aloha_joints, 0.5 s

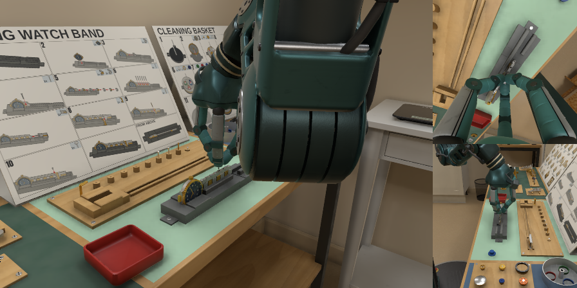R joints 75 5 110 31 -89 133, 229 -332 66, 0 0 -100, -94 35 0, 0, tips 0 -8 152, 7 4 152, -7 4 152. Torso joints 779. Base. Camera 88 206 295, 25 -90 -35, -96 -28 3
[1.308, 0.093, 1.920, 0.550, -1.562, 2.315, 0.00, 0.000, -0.008, 0.152, 0.007, 0.004, 0.152, -0.007, 0.004, 0.152, 0.779, 0.000, 0.000, 0.000]

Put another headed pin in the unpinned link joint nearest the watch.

[1.306, 0.084, 1.911, 0.549, -1.546, 2.307, 0.00, 0.000, -0.006, 0.151, 0.004, 0.002, 0.150, -0.005, 0.002, 0.150, 0.779, 0.000, 0.000, 0.000]
